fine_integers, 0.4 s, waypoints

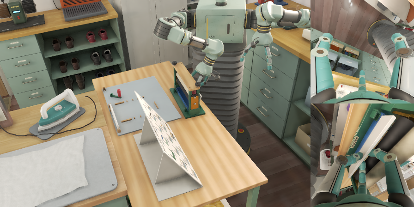R 417 -103 983, 22 -42 -88, 41 -78 47, 19, tips 0 -6 146, 20 12 147, -20 12 147. L 400 212 1154, 0 0 -100, 0 -100 0, 142, tips 0 82 147, 71 -41 147, -71 -41 147. Base. Camera 1751 65 1875, -77 -23 -59, -23 97 -9
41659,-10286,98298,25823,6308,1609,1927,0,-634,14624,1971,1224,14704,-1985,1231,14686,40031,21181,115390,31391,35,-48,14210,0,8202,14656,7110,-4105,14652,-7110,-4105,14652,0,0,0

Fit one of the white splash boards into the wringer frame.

41726,-10508,98236,25824,6307,1606,430,0,378,14105,1790,509,14511,-1899,578,14532,40030,21182,115388,31400,35,-33,14210,0,8202,14656,7110,-4105,14652,-7110,-4105,14652,5,-18,5
